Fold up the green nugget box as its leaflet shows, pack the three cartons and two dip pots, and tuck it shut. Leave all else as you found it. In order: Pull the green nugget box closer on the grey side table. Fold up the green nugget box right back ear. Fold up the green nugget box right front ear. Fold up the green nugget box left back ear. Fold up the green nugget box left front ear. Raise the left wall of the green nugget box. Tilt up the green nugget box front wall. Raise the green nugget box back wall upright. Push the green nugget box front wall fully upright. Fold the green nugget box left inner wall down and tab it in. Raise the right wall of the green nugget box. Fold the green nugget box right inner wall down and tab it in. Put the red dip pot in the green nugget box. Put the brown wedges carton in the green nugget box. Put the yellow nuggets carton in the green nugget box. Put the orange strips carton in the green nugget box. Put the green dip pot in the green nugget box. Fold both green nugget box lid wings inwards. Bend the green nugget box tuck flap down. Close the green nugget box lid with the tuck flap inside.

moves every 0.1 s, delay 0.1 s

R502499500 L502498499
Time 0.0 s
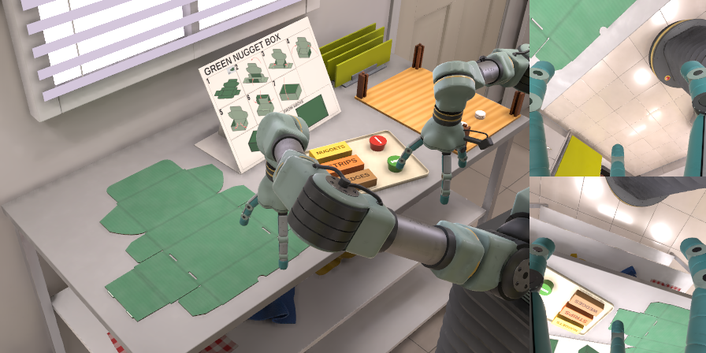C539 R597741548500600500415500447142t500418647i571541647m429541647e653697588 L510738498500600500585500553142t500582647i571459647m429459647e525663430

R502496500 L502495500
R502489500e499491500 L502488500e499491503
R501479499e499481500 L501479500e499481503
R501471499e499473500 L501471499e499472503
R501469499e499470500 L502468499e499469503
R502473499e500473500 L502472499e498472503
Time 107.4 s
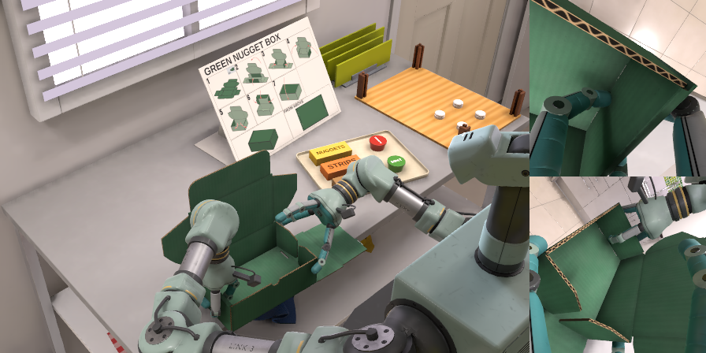C539 R516765522424530443436452560142t500412643i569540647m413551635e618765519 L475784490495600497512497401014t500516643i512494642m487494643e465731423

L499497500t500491497i490505496m511505495
Lt500491497i490505495m511504495
Lt500490496i488507494m511504495
L500497500t500489496i486508493m512504495
Lt500489495i485510491m513504494
Lt500487494i483511489m514504493
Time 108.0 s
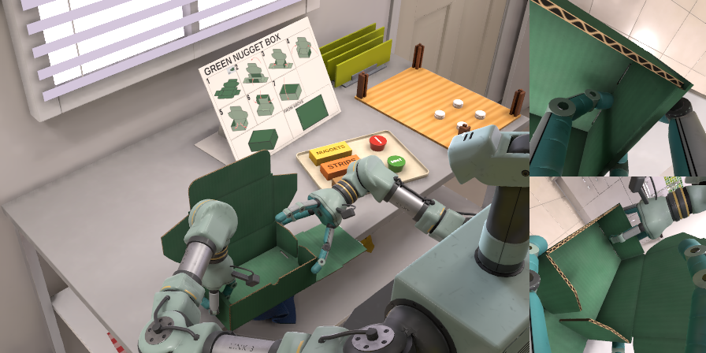C539 R516765522423530443436452561142t500412643i569540647m413551635e618765519 L474784491495600497511497401008t500513644i512493643m491498642e465730423

Lt500486493i481511488m517507489
L500498500i479512487m518507489
Lt500485492i478512486m518507488
Lt500485491i478513485m518506488
Lt500484491i477514484m519506487
Lt500483490i476514483m519507486
Li475515482m520507486
Lt500482489i474515481m520507485
Lt500481488i474516480m521508484
L500497500i473516479m522508483
Lt500480487i472517478m522508482
Li471517477m523509481
Lt500479486i471517476m524509481
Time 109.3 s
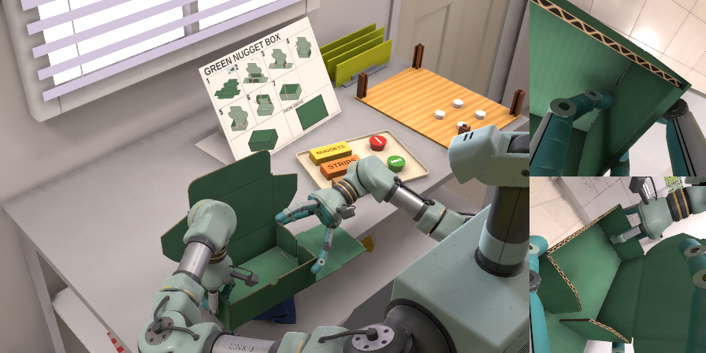C539 R516765522423530443436452561142t500413644i569540647m413551634e618765518 L474783491496600497511497401004t500511643i511493644m494501641e465730423

Lt500478485i470518475m524509480
Li469518474m525510479
Lt500477484i469519473m525510478
Li468519472m526510477
hold
Lm525511478
Lt500484490i476514482m517506487
Lt500500499i494504496m500496500
L501498500501500499500t500511503i508496503m486489506
Lt500513503i510495503m484487506
L501498499501500498500t500513503i510494503m484486506
Lt500509502i507495502m491490503
L500498498501500498500t500503501m498497501
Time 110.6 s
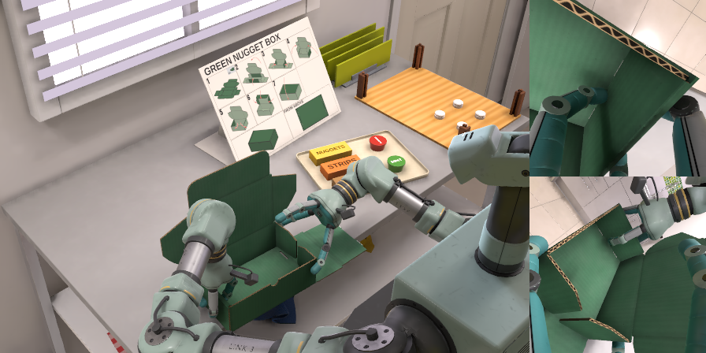C539 R515765522423530443436452561142t500413644i569540647m413551635e618765518 L474783491497600498511498401034t500525647i522488647m478488647e465731423

Lt500498500m502501500
L500498499501501499500m503502499
L501498499501501499500i499500499e503506500
L501497499501501499500i498501499
L501493499i497502499
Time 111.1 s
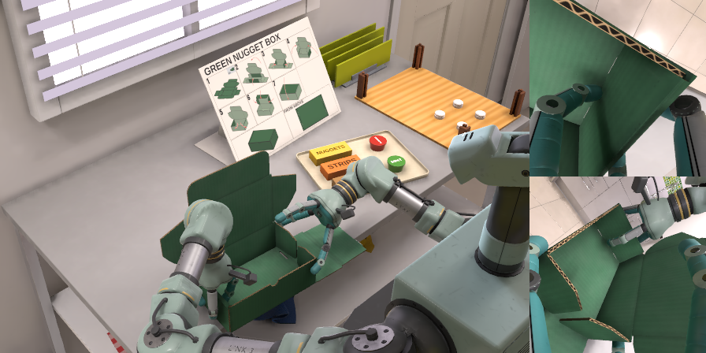C539 R515765522423530443436452561142t500413644i569540647m413551635e618765518 L474783491499600499510499401036t500525647i525486647m479488647e465732422

L500481500501500499500i496502499
L500468500i495502499
L500455500i495502499
L500450501501500499500t500499499i498501499m505502499
L500456501504501497500i500501500m505502500
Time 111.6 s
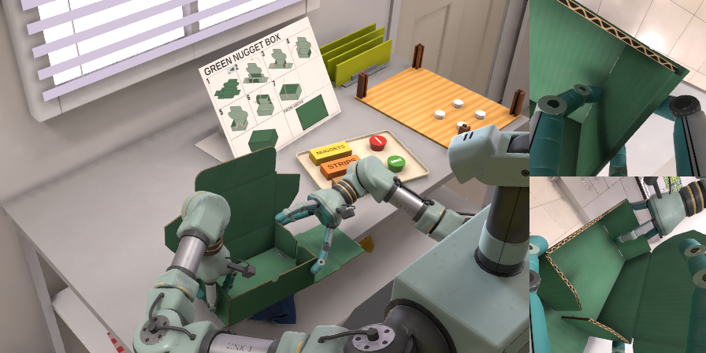C539 R515765522423530443436452561142t500413644i569540647m414551635e618765518 L474774491500600500510500401035t500525647i522487647m478488647e462724422

L500467501507501494500t500499500m505502500
L501480500510501492500m506502500
L501489500513501490500m507502499e498517482
L501494500514501489500m508502499e500523480
L501497500515501488500m509502499e502527479
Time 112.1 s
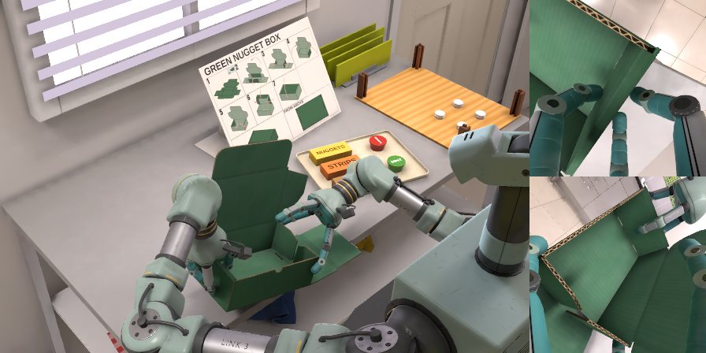C539 R516765522424530443436452560142t500413644i569540647m414551635e618765519 L474763492509599511510510401033t500525647i525486648m480492648e460723417

L502497500515502488500
L503498500515502488500m511501498
L503498501515502488500m513501498
L503498501514501489500t500499499
L503498501512501491500m514501497
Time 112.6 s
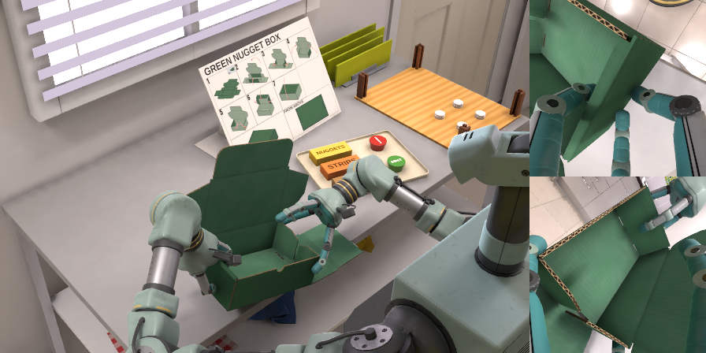C539 R516765523424531443436452560142t500412643i569540647m413551635e618765519 L474763493524593529511527404034t500526647i526486648m480497650e460732408

L504499501509501493500m516501497
Lt500492497i488506495m519502492
Lt500479491i472515485m534510478
Lt500469483i460521472m545516462
Lt500470482i460521470m542514462
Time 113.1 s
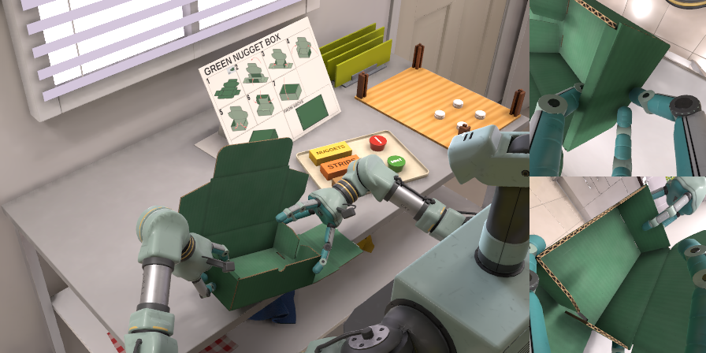C539 R516765523424531443436452560142t500411643i569540647m413552634e618765519 L474763493529588537512535407017t500518644i520490645m493506643e461735405

Li464519472m531508473
Lt500476485
hold
hold
L504500501503499496500
R499501497 L503504501504499494500
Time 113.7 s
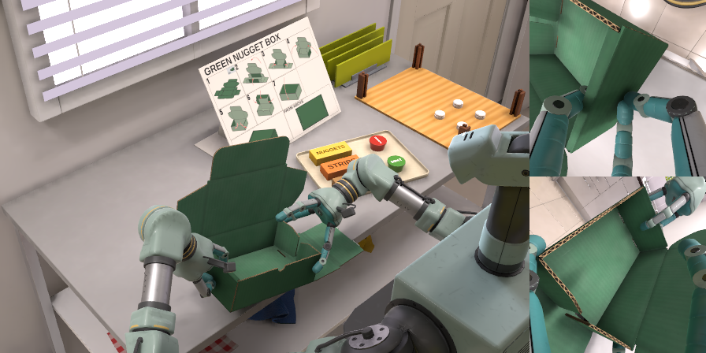C539 R516765523424531443436452560142t500411643i569540647m413552634e618765519 L474763493529589536511534407014t500516643i518491645m497508640e461735406

R499502497 L502510500506499492500
R499503496 L501515499507500491500
R499503496 L500519499508499490500
R499504496 L501521499508499489500
L501522499509499488500e515528491
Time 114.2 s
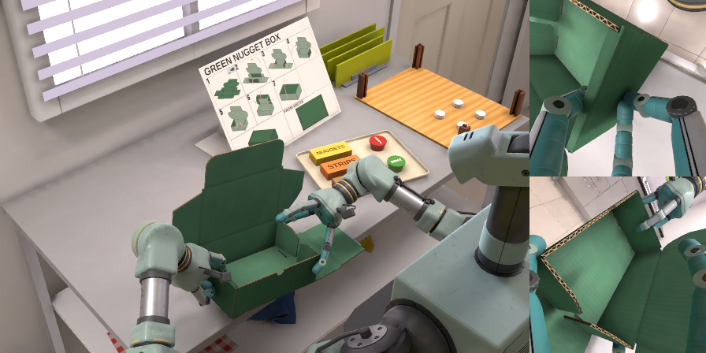C539 R516766523424531443436452560142t500411643i569540647m413552634e618765519 L473770492536584541514539409014t500516643i518491645m497508640e463741402

R499504497 L502521500509499489500e516527493
R499503497 L502519500508499490500e515525495
R499503497 L502516500507499491500
R500503497 L503513501506499492500
L503510501506499493500
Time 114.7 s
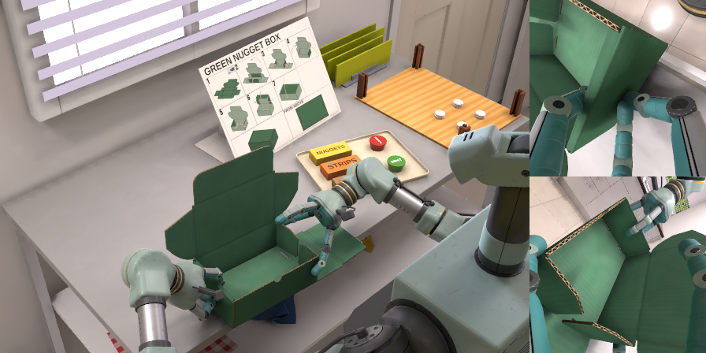C539 R516767522424531443436452560142t500412643i569540647m413553634e618766518 L473778492543577546518543412014t500516643i518491645m497508640e468749399

L503507502505500494500
L503505502
hold
hold
hold
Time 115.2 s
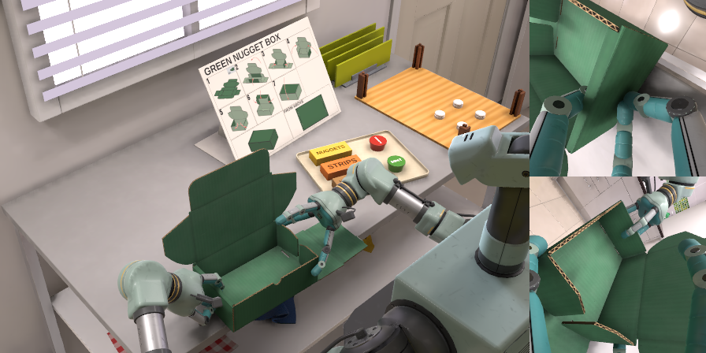C539 R516767522423530443436452560142t500412643i569540647m414553634e618766518 L473780492545575548519545413014t500516643i518491645m497508640e469751398

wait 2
Lt500479488i469517476m525509478
Lt500494496i484508490m506499494
Lt500512502i505496500m481485505
Lt500518504i513491502m471479507
Lt500521505i514490502m470479508
L502500500t500517503i512491501m477481504
Lt500510501i507495500m492488501
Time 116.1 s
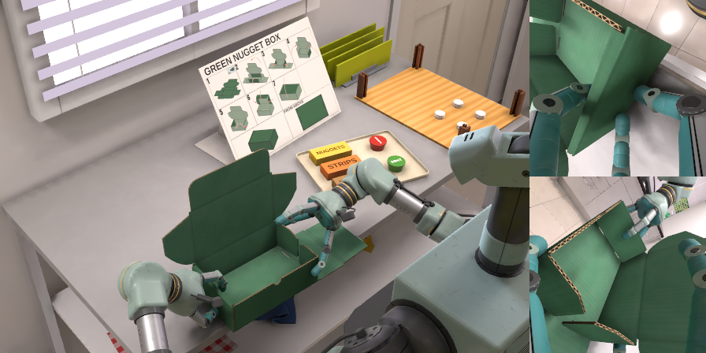C539 R516767522423530443436452560142t500412643i569540647m414553634e618766518 L474780493547573549520546413052t500535647i531483647m470489646e470752399

Lt500501500i503497500m501495500
Lt500492498i492505498m512504498
R500501498 L501499499t500479494i475515491m526514491
Lt500469488i462523481m539521480
Lt500475489i465520480m536518480
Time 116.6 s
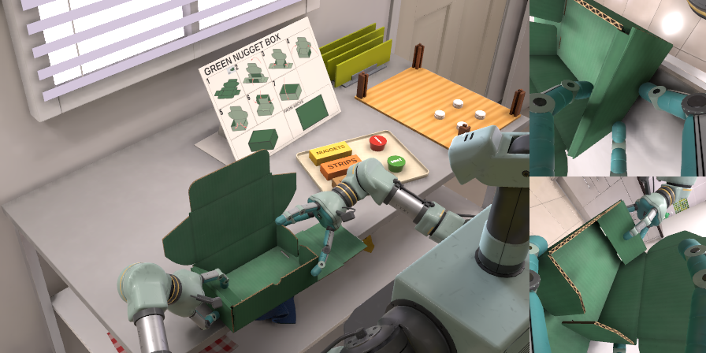C539 R516767522424530443436452560142t500412643i569540647m414553634e618766518 L473780492547573550520546413039t500527644i525486644m476490644e470752398

L502497500t500485495i480511490m520508491
L502496500t500494500i487508495m499496506
L502495500t500501503i495504499m486489513
Lt500504502i498503499m484488512
L503496500t500505502i500502499m485488509
